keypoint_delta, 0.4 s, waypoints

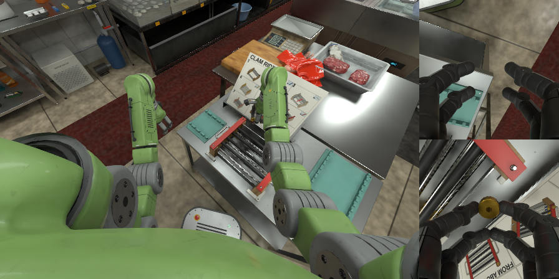R 246 638 488, 1 100 -1, 0 1 100, 20, tips 18 -18 147, 18 18 146, -18 7 143, -18 -6 143. L -233 611 420, 1 100 2, -89 0 45, 35, tips 18 26 147, 18 -25 146, -18 -26 147, -18 26 147. Base. Head 13 60. Camera 784, 0 87 50, 100 0 0

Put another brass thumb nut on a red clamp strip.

R475506531498500519498499487t500512495i500482493m500495498r500505498 L501500501501500497493501500t500499500i500501500m500500500r500500500 B500500500 E499499
